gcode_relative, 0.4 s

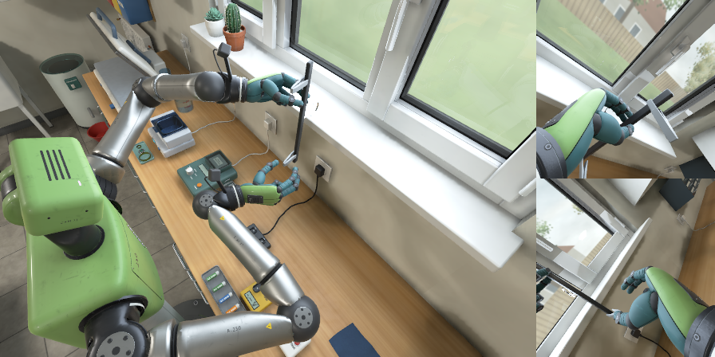R 534 -19 428, 89 46 -1, 46 -89 0, 44, tips 15 17 125, 24 76 125, 6 76 125, -10 40 66, -21 39 59. L 605 31 589, 43 -88 -18, -90 -43 -1, 10, tips 15 -34 124, 23 -59 125, 6 -59 126, -10 -43 56, -22 -42 51. Camera 254 -420 981, 31 55 -77, 87 -50 0

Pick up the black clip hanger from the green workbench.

T1 G91 G1 X-1.6 Y6.5 Z-1.4 A0.0 B0.4 C-0.2 S44.2
T2 G91 G1 X6.8 Y-1.1 Z12.2 A-2.1 B-0.8 C0.4 S0.0
